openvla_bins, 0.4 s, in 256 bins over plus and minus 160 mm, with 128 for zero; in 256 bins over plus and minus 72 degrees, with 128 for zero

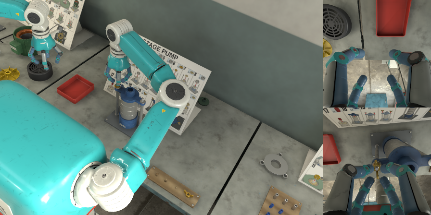R -166 -106 1136, -13 67 73, 12 74 -66, 20, tips 0 -17 123, 17 0 123, 0 16 123, -17 0 123. L -452 -183 1183, -12 66 74, 97 -7 23, 59, tips 0 36 123, 37 0 124, 0 -37 123, -36 0 123. Base. Camera 1004, 13 -67 -74

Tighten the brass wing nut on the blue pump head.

126 138 140 126 137 138 41 128 128 128 128 128 128 128 128 128 128 128 128 128 128 128 128 128 128 120 128 128 128 128 128 128 128 128 128 128 128 128 128 128 128
